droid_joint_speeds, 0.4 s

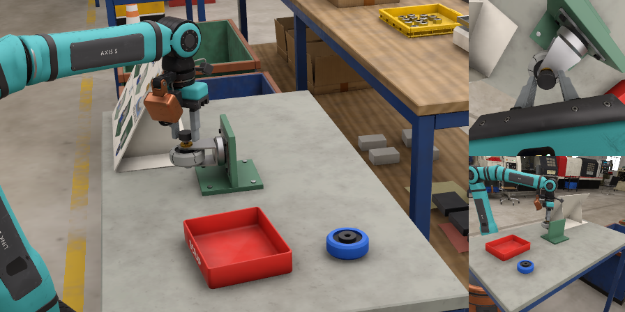R joints -26 -19 115 0 84 160, 417 176 124, 0 0 -100, 72 -69 0, 41. Camera 102 -1444 763, 23 89 -39, 96 -28 -6

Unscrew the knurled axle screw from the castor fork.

[0.00, 0.00, 0.00, 0.00, 0.00, 0.04, 0.99]
